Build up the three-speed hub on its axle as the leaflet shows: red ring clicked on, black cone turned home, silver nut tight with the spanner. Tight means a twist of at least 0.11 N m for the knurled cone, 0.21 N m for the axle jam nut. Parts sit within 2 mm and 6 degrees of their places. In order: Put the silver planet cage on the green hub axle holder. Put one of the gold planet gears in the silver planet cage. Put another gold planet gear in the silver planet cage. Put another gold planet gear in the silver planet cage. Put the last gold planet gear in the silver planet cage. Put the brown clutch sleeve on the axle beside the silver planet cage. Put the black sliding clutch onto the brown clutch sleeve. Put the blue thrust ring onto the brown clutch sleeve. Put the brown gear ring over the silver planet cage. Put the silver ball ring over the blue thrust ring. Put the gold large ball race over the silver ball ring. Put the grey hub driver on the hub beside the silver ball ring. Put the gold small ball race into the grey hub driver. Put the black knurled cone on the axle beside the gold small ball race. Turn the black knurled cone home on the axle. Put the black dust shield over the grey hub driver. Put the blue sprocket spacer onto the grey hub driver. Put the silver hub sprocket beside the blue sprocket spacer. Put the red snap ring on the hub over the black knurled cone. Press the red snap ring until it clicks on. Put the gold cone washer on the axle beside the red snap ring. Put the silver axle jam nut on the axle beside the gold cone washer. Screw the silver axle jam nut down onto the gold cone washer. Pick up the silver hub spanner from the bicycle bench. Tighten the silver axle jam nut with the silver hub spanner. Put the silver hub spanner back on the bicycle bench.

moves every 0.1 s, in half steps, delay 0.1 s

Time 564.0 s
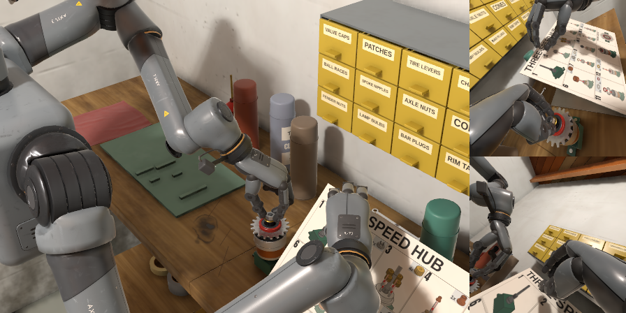C533 R541662451516556581509417556013t517532624i525561624m506561624r486561621e452684386 L510683479500600500403500523009t516466623i525438625m506443624r487459558e434596548

L497500494499538501500
L496500496500536500500
L494500494500536500500
L496500496499534501500e511442443
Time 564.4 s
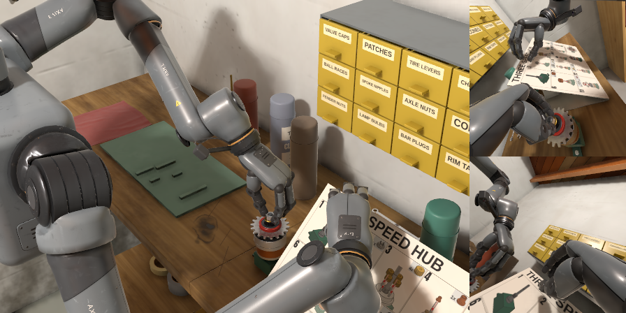C533 R541662450516556581509417556013t517532624i525561624m506561624r486561621e452684386 L510683479500600500417500555009t516466623i525438625m506443624r487458557e433590547

L499498499500530500500e508466460
L497498494501528501500e503520508
L496498496501528501500
L496500499500528503500e496576550
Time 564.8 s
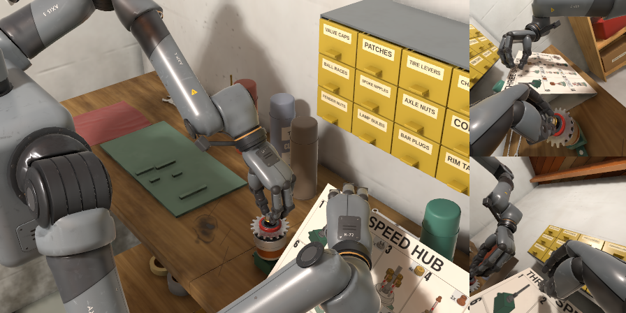C533 R541662450516556581509417555013t517532624i525561624m506561624r486561621e452684386 L510683479501600500432500574009t516467623i525439625m506443624r487458557e434586542

L496500499500528503500
L496500499500528503500t503490497m500502499r500499499e500576528
L496500499501528501500
L496500499501540501500e501578510
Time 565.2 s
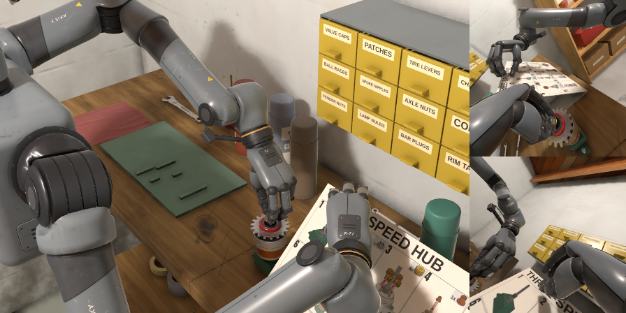C533 R541662450516556581509417556013t517532624i525561624m506561624r486561621e452684386 L510683479500600500450500587009t516467623i525439625m506443624r487458557e434601550

L497500500501570501500
L496500501500582503500t502493498i500505498
L496500499499552501500t500499500i500502500m500501500
Lt500501500i500500499m500499500
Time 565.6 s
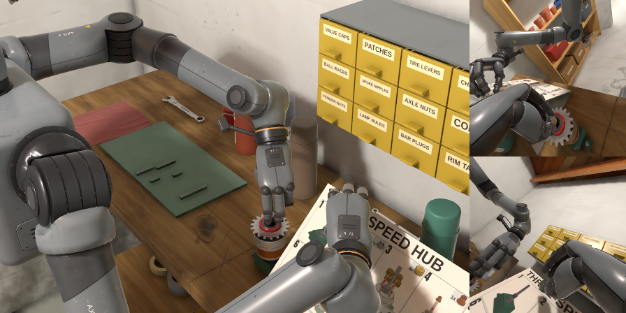C533 R541662450516556581509417556013t517532624i525561624m506561624r486561621e452684386 L510683479500600500494500600009t517466623i525438625m506442624r486457556e437618547

Lt500501500i500499500
Lt500502500i500498500m500497500
Lt500502500i500497500m500497500
Lt500504500i500496500m500496500
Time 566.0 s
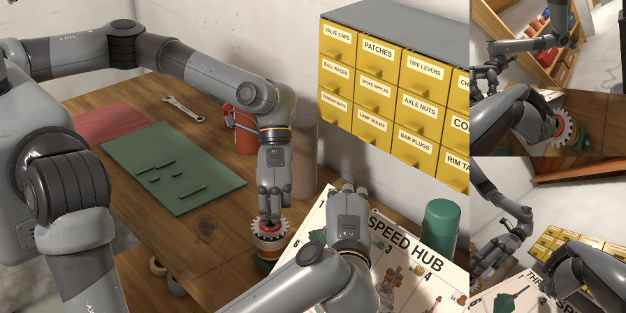C533 R540662450516556581509417556013t517532624i525561624m506561624r486561621e452684386 L510683479500600499501501600014t516469623i525437625m506440624r486457556e438619546

Lt500502500
Lr500500501
Lm500498500r500501505
Lm500498500
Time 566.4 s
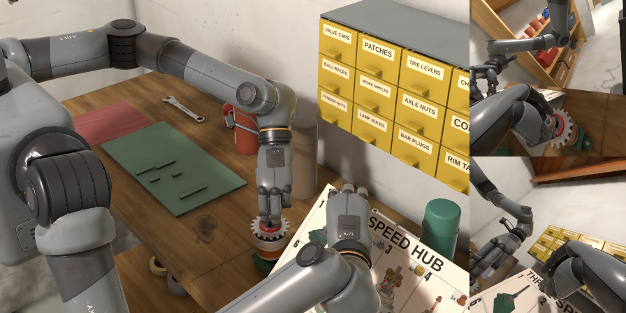C533 R541662450516556581509417555013t517532624i525561624m506561624r486561621e452684386 L510683479500600500501500600020t516472623i525433625m506437624r486457556e438619546

Lt501500500i500501500r500501505
Lr500501505
Lr500501505
Lr500501504
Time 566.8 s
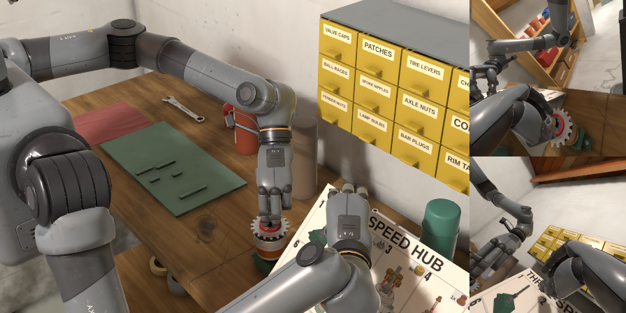C533 R541662450516556581509417556013t517532624i525561624m506561624r486561621e452684386 L510683479500600500501500600021t517472623i525434625m506435624r487459562e438619546

L499500501500488500500
L500500500500454500500
L500500500500424500500e470438538
L497498500500424500500
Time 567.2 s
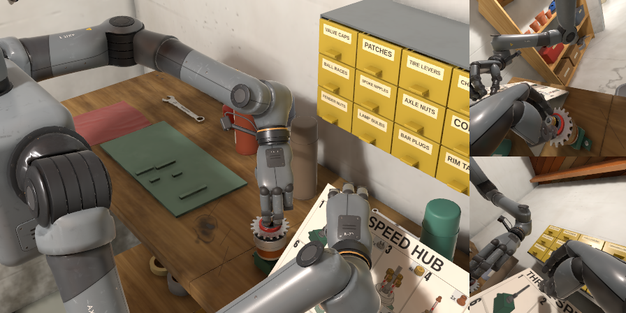C533 R541662450516556581509417555013t517532624i525561624m506561624r486561621e452684386 L510684479500600500485500599021t517472623i525434625m506435624r487460566e436617549

L496496499499436499500
L499498496499442499500
L499500499499446499500e496444490
L497502497499444501500e492496509
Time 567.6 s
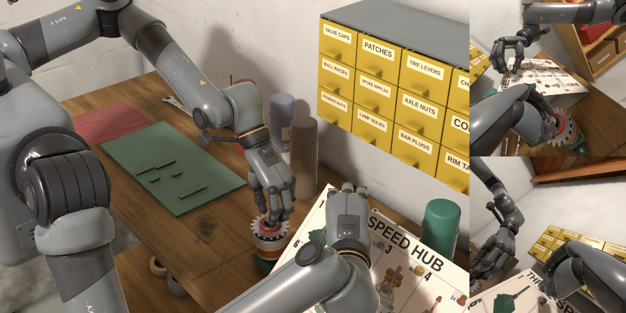C533 R540661450516556581509417555013t517532624i525561624m506561624r486561621e452684386 L510683479500600501438499578021t517472623i525434625m506435624r487460566e433600551

L497502497499440501500e489558528
L500500500499436499500e493574524
L501498501500426497500
L501498499500408497500
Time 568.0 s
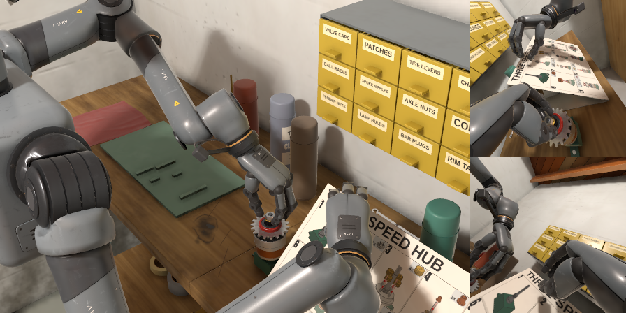C533 R541662450516556581509417556013t517532624i525561624m506561624r486561621e452684386 L509684479499600500410499544021t517472623i525434625m506435624r487460566e431607555

L503498494499394499500
L503500494500392500500e547524439
L501502499501390499500
L503500500501390499500e551506412
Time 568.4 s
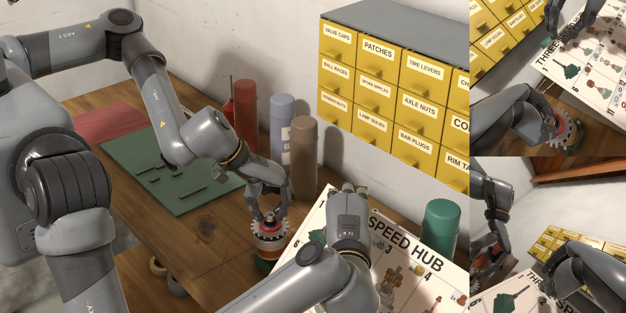C533 R541661450516556581509417556013t517532624i525561624m506561624r486561621e452684386 L510683478500600499405499470021t517472623i525434625m506435624r487460566e437615547

Re500502503 L500500500501390501500
L500500497501390501500e539492401
Re503504500 L497502497501412501500e529472414
L499496499501454501500
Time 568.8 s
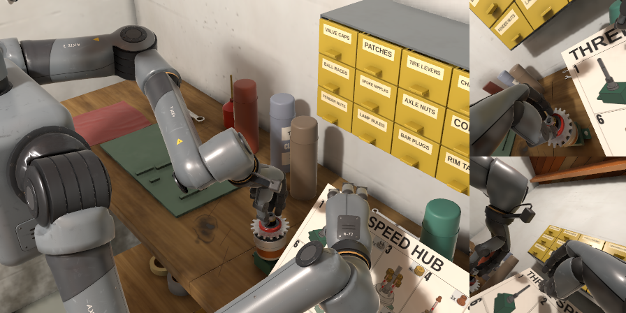C533 R541662450516556581509417556013t517532624i525561624m506561624r486561621e452685386 L510684478501600499458499409021t517472623i525434625m506435624r487460566e446617528

hold
hold
Lt500496500i499507499m500505500
hold
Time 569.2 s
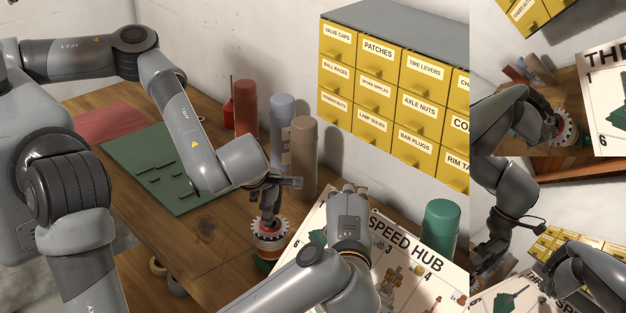C533 R541662450516556581509417556013t517532624i525561624m506561624r486561621e452684386 L510683478501600500477500403021t517472623i525434625m506435624r487460566e448614522

Lt500496500m500505500
Lt500496500i500500499m500505500
Lt500501500m500505500
Lt500499500i500502500m500501500
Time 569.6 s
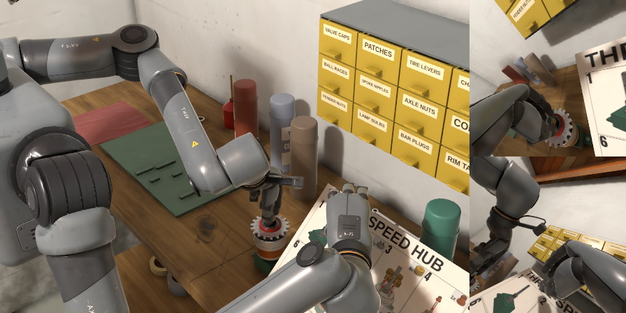C533 R541662450516556581509417556013t517532624i525561624m506561624r486561621e452684386 L510683478500600500477500403013t517468624i525438625m506440625r487460566e448614522

Lt500495498i500505499m500501498r500500499
Lt501492498i499506499m500502498r500500497
L501500499500520500500
L500500500500564500500r500500497e487474544
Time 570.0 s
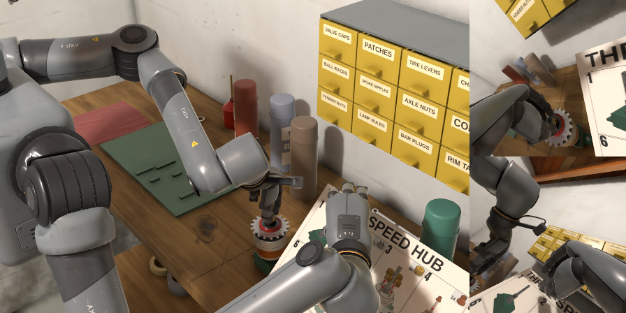C533 R541662450516556581509417556013t517532624i525561624m506561624r486561621e452684386 L510683478500600500477500403011t517467623i525438625m506441624r487460565e448614522

L500500500500598500500i500506499m500503499r500500497
L499500501500610500500t501493498e466466579
L499500499500610500500t501492497i499507498m500504498r500500497
L499500499500608500500t501491498r500500497e454478578
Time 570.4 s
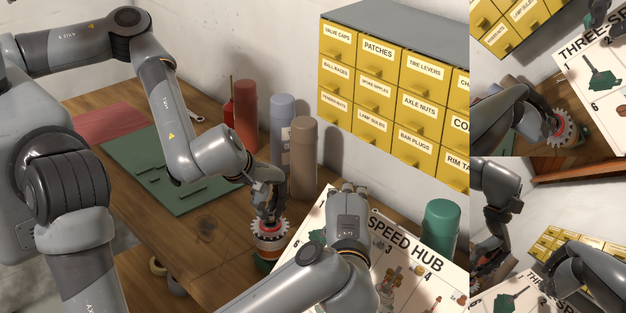C533 R540661450516556581509417556013t517532624i525561624m506561624r486561621e452684386 L510683478500600500424500435010t517467623i525438625m506442624r487460562e443608536

L497500500500610500500
L496500499500610500500m500504499r500499498e456478555
L496500499499598501500t501491497r500499498
L499500499499574501500
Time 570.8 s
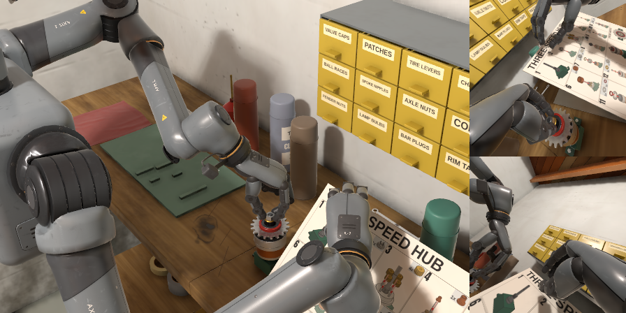C533 R541662450516556581509417556013t517532624i525561624m506561624r486561621e452684386 L510683479500600500401500513010t517466623i525438625m506441624r487459559e434603551

L497500497499556501500e497458489
L497500497499550501500i499508498r500499499e506438469
L497500497500548500500
L499498499500544500500e508478477
